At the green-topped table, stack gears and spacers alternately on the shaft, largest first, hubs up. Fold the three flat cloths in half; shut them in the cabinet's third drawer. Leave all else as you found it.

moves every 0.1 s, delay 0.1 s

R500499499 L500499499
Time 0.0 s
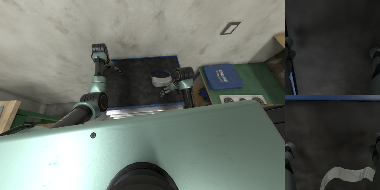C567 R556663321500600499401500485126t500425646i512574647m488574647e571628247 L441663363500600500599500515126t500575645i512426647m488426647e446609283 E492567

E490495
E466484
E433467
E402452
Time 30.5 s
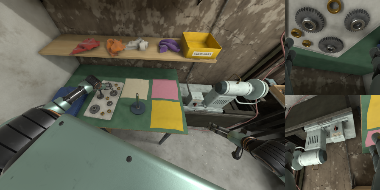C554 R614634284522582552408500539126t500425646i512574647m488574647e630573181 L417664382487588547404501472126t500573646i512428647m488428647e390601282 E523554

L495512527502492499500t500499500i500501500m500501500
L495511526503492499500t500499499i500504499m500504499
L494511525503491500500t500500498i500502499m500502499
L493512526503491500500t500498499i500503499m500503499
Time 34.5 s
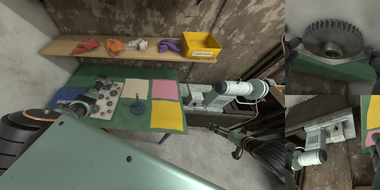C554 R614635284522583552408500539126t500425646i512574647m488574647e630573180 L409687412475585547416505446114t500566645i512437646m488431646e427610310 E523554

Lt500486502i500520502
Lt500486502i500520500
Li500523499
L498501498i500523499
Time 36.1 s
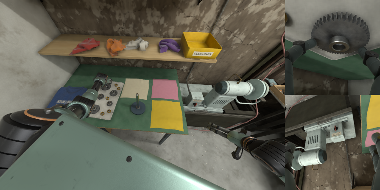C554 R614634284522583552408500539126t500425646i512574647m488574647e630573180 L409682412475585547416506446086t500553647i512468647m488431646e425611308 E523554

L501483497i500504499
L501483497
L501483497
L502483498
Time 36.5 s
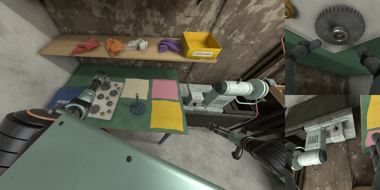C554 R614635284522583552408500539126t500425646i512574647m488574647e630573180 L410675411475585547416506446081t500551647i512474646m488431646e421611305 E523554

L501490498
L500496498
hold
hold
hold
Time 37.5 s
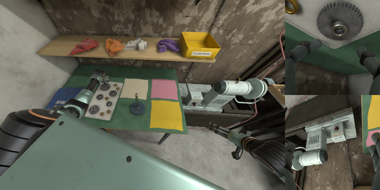C554 R614635284522583552408500539126t500425646i512574647m488574647e630573180 L408672409475585547417506445081t500551647i512474646m488431646e417611303 E523554

L481499486500497500500 B503502486
L479499484500497500500 B504502484
L477499483500496500500 B504502482
L475499481500496500500 B504502480
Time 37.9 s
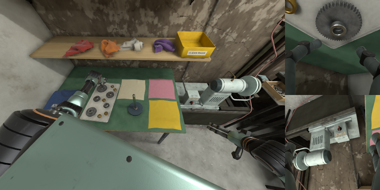C554 R614634284522582552408500539126t500425646i512574647m488574647e630573180 L400672404473585545419506442081t500551647i512474646m488431646e410610299 E523554

L474499479500496500500 B505502479
L474499477500496500500 B505502478
L474499477500495499500 B505502478
L473499476500495499500 B505503477
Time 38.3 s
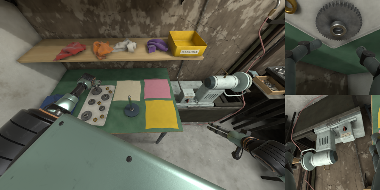C554 R614635284522583552408500539126t500425646i512574647m488574647e630573180 L389672395470585544423505437081t500551647i512474646m488431646e399606292 E523554

L473499476500496500500 B505503477
L475500476500496500500 B504502478
L476499476500496500500 B504502479
L478498477500496500500 B504502480
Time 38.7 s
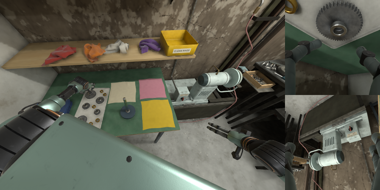C554 R614634284522583552408500539126t500425646i512574647m488574647e630573180 L377672384467585542428506431081t500551647i512474646m488431646e388597285 E523554

L481498479500496500500 B504502482
L483499481500496500500 B504502484
L485499483500497500500 B503502485
L487499486500498500500 B503501487
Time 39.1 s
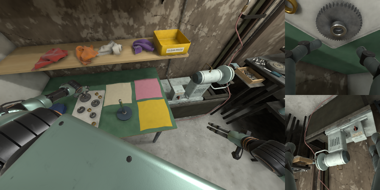C554 R614635284522582552408500539126t500425646i512574647m488574647e630573181 L368672375465585540432506427081t500551647i512474646m488431646e380586282 E523554

L490499488500498500500 B502501490
L493499490 B502501493
L496499493 B501501496
L498499497
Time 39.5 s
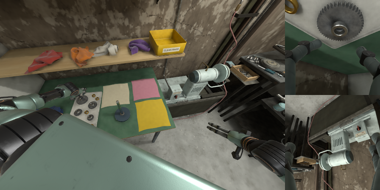C554 R614635284522583552408500539126t500425646i512574647m488574647e630573180 L363672370463585539434506425081t500551647i512474646m488431646e377578282 E523554

hold
hold
hold
E503500
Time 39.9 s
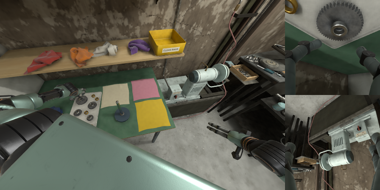C554 R614634284522583552408500539126t500425646i512574647m488574647e630573180 L363672370464585539434506425081t500551647i512474646m488431646e377577282 E523554

E519502
E548506
E576509
E588510
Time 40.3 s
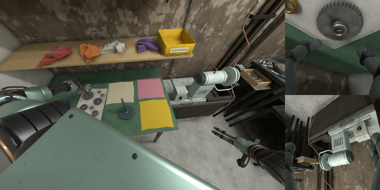C555 R620634271528583549413500549126t500425646i512574647m488574647e623573166 L380672386468585543425506434081t500551647i512474646m488431646e384577297 E530555

E580509
E552506
hold
hold
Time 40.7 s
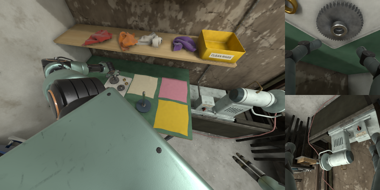C557 R626634233541583538432500574126t500425646i512574647m488574647e597572132 L434671416483585551409506460081t500551647i512474646m488431646e410576331 E548557

hold
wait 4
Lt500503500i500494502m500499500
Lt500511501i500479505m500497501
Lt500520499i500462502m500496500
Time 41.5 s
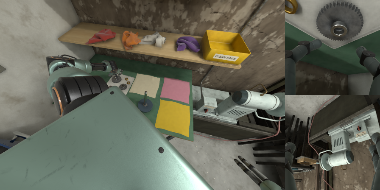C557 R626634231542583538434500575126t500425646i512574647m488574647e595572131 L437671417484585551408506461082t500551647i512473646m488431646e411576332 E549557

Lt500519498i500461498m500497500
Lt500512498i500472496m500498500
Lt500507498i500485497
hold
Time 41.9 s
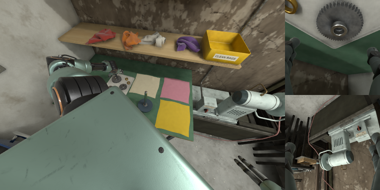C557 R626634231542583538434500575126t500425646i512574647m488574647e595572131 L437671417484585551408506461125t500572646i512433648m488426646e411576332 E549557

hold
L499500499498501500500t500495500i500504500m500505500
L499501499496502499500t500487500i500512500m500512500
L498501500495502499500m500512500
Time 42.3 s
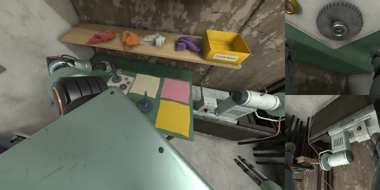C557 R626634231542583538434500575126t500425646i512574647m488574647e595572131 L437671417484585550408505462126t500574645i512427647m488427647e411576333 E549557

L498500500495502499500t500490500i500510500m500511500
L499501499495502499500t500493500i500510500m500511500
L498501500496502499500t500495500i500511500m500511500
L498501500496502499500t500495500i500510500m500511500
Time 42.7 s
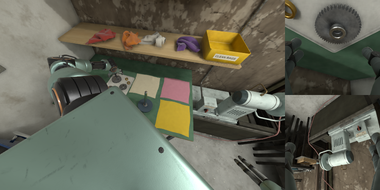C557 R626634231542583538434500575126t500425646i512574647m488574647e595572131 L437672417487589543407504465101t500560646i512441647m488442647e412577333 E549557

L499500500495502499500t500494500i500510500m500511500
L499501500495502499500t500493500i500511500m500511500
L498501499495502499500t500492500i500511500m500511500
L498501499495501499500t500491500i500511500m500510500
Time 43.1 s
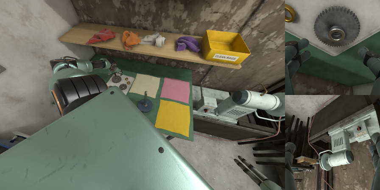C557 R626634231542583538434500575126t500425646i512574647m488574647e595572131 L436673418490592537406503467081t500553646i512454647m488455647e414580333 E549557

L499501500495501499500t500491500i500505500m500505500
L499501500496502499500t500491500i500504500m500504500
L498501499496502499500t500492500
L498501499495502499500t500499499i500505499m500504499
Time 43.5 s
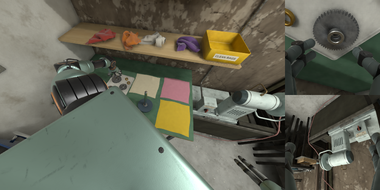C557 R626634231542583538434500575126t500425646i512574647m488574647e595572131 L436674418492595530405502469062t500543646i512463647m488464647e416583333 E549557

L499501500495502499500t500489498i500512498m500511498
L498501500495502499500t500497499i500503499m500502499
L498501499495502499500t500498500i500497500m500497500
L499501499495502499500t500502501m500494501
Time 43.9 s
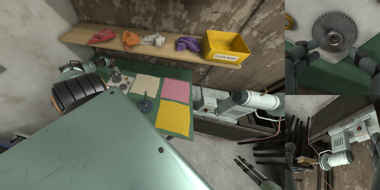C557 R626634231542583538434500575126t500425646i512574647m488574647e595572131 L435675418495597523404501472046t500534645i512471646m488471646e419586334 E549557

L498500500496502500500
L498501500496502500500
L498502499495502499500
L499501500495502499500
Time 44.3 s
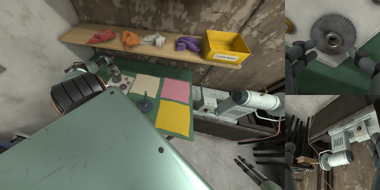C557 R626634231542583538434500575126t500425646i512574647m488574647e595572131 L435676418496599516403500475053t500536645i512465646m488465647e423590335 E549557

L499501500495502499500
L499501500496502499500
L499501499496502499500
L499500499497501500500
